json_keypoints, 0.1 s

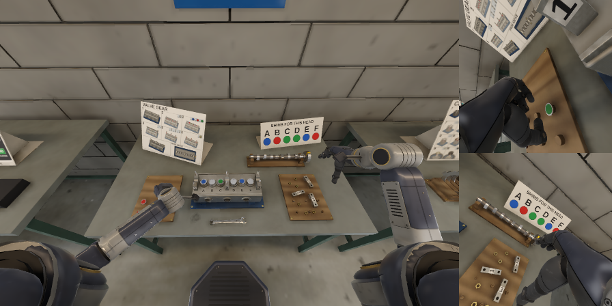R 467 -390 247, 0 0 -100, 100 0 0, 96, tips 15 -12 123, 21 106 124, 4 106 125, -13 107 122, -28 104 102. L 423 309 48, -12 44 -89, -96 -27 0, 20, tips 17 -22 107, 17 -71 108, 7 -43 74, -10 -40 66, -21 -39 60. Base. Head 0 49. Camera 111 -1 742, 66 0 -75, 0 -100 0
{"right": {"points": [466.4, -390.3, 367.3, 408.8, -390.3, 247.1, 524.8, -390.2, 247.5], "thumb": [15.0, -12.1, 123.1], "index": [21.1, 105.7, 124.2], "middle": [3.9, 106.3, 125.3], "ring": [-12.5, 106.7, 121.6], "little": [-28.2, 104.4, 102.2]}, "left": {"points": [437.9, 255.8, 154.5, 403.8, 303.5, 47.9, 442.1, 314.3, 48.0], "thumb": [16.5, -22.4, 106.8], "index": [16.8, -71.2, 108.1], "middle": [6.6, -43.3, 74.3], "ring": [-10.0, -40.3, 65.9], "little": [-21.0, -39.1, 59.8]}, "base": [0.0, 0.0, 0.000], "head": [0.001, 0.851]}

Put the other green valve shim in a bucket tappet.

{"right": {"points": [466.3, -390.3, 367.3, 408.7, -390.4, 247.1, 524.7, -390.3, 247.5]}, "left": {"points": [437.9, 254.6, 139.7, 403.6, 303.3, 33.6, 442.1, 314.1, 33.7], "thumb": [16.5, -22.1, 107.2], "middle": [6.6, -43.3, 74.4], "ring": [-10.0, -40.3, 65.8], "little": [-20.7, -39.2, 60.0]}, "base": [0.1, 0.0, 0.000]}
